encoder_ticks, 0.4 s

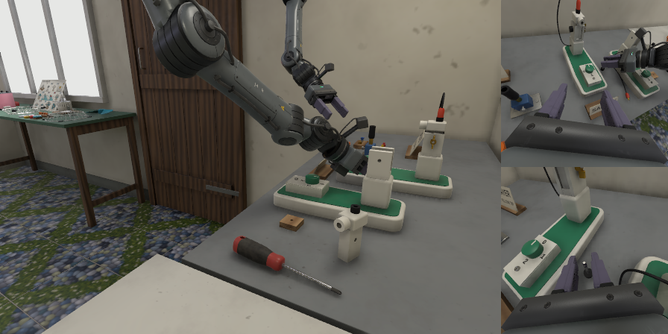R joints 22 0 -84 53 19 -17 -140, 445 158 853, 64 51 -58, 63 -78 0, 27. L joints -8 82 -73 111 37 4 -129, 284 358 979, 71 -42 -57, -51 -86 0, 63. Torso joints 640. Base. Camera 530 -627 1127, -48 82 -32, 87 50 -2
2304,2044,1093,2654,2267,1850,457,27,1952,2984,1218,3307,2469,2095,584,63,640,0,0,2048

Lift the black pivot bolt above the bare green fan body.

2304,2046,1092,2657,2267,1849,457,0,1952,2984,1218,3307,2468,2095,584,63,640,0,0,2048
